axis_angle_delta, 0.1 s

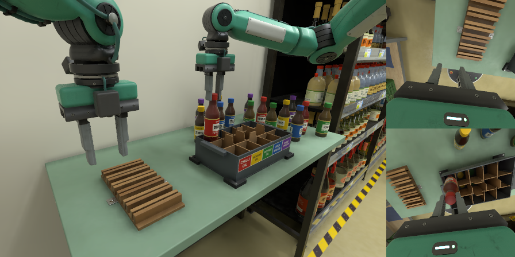R 497 -5 225, 1 0 -100, 0 -100 0, 26. L 367 340 182, 0 0 -100, 8 -100 0, 44. Base. Camera 7 407 353, 77 -53 -35, -56 -83 2

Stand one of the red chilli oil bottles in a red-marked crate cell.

right position: 0.0 0.0 -5.5; rotation: -0.75 0.63 0.19 0.1; gripper: 1.7
left position: 0.0 0.0 0.0
base: 0.0 0.0 0.0
